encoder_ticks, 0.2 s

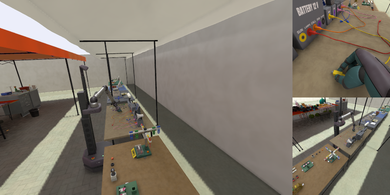R joints -55 68 -8 89 130 -54 17, 488 229 15, 56 -3 -83, -6 -100 0, 1, tips 16 34 124, 16 55 126, 6 44 69, -10 40 61, -21 40 55. Torso joints 751. Base. Camera 327 -2023 882, 28 92 -27, 95 -30 -5
1424,2820,1956,3061,3524,1437,2244,1,16,34,124,16,55,126,6,44,69,-10,40,61,-21,40,55,751,0,0,2048

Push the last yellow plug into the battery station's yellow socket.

1423,2766,1961,3097,3524,1422,2233,0,16,47,120,18,42,120,6,44,66,-10,40,59,-21,40,54,751,0,0,2048
